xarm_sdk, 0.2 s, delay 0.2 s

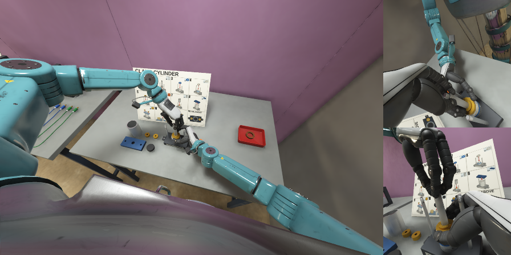R 424 183 75, 2 87 -50, 98 9 19, 32, tips 17 24 124, 21 67 124, 4 75 126. L 427 186 153, -1 1 -100, 21 98 1, 7, tips 15 -35 124, 24 -56 125, 6 -58 126. Base. Head 14 54. Camera 102 18 634, 57 14 -81, 25 -97 0
right.set_servo_cartesian([423.5, 183.2, 75.3, 158.8, -57.6, 113.7])
right.set_gripper_position(287)
right.move_thumb(17.0, 23.6, 124.1)
right.move_index(21.2, 66.6, 124.3)
right.move_middle(3.9, 75.3, 126.0)
left.set_servo_cartesian([427.3, 185.7, 153.4, 179.4, -0.5, 167.7])
left.set_gripper_position(61)
left.move_thumb(14.9, -34.9, 123.7)
left.move_index(23.7, -55.9, 125.1)
left.move_middle(6.3, -57.8, 125.7)
base.move(0.0, 0.0, 0.0)
head.move(14.3, 54.3)

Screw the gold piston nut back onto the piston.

right.set_servo_cartesian([423.3, 183.1, 75.3, 158.8, -57.6, 113.6])
right.set_gripper_position(156)
right.move_thumb(16.1, 30.4, 122.6)
right.move_index(21.2, 65.8, 124.6)
right.move_middle(3.9, 67.3, 124.0)
left.set_servo_cartesian([426.8, 185.1, 155.5, 179.8, -0.1, 202.8])
left.set_gripper_position(0)
left.move_thumb(17.1, -48.5, 118.9)
left.move_index(22.1, -50.3, 123.0)
left.move_middle(5.8, -49.0, 121.7)
